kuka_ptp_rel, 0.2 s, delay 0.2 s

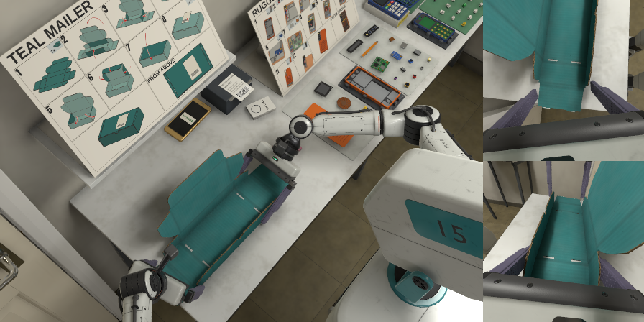R joints 56 41 -73 82 119 -52 -74, 496 -43 837, 0 82 -57, 100 1 0, 125. L joints 100 57 -118 99 107 -52 -42, 485 234 854, 10 -36 -93, -97 -26 0, 128. Torso joints 351. Base. Camera 134 371 2100, 32 -35 -88, -73 -68 0

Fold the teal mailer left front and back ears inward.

R: PTP_REL {A1 -0.12, A2 -0.04, A3 0.01, A4 -0.09, A5 0.00, A6 0.04, A7 -0.15}
R: GRIP(121.2)
L: PTP_REL {A1 -2.04, A2 -2.38, A3 2.10, A4 -4.22, A5 2.48, A6 -1.97, A7 -6.20}
SET_torso({t1 1.2})
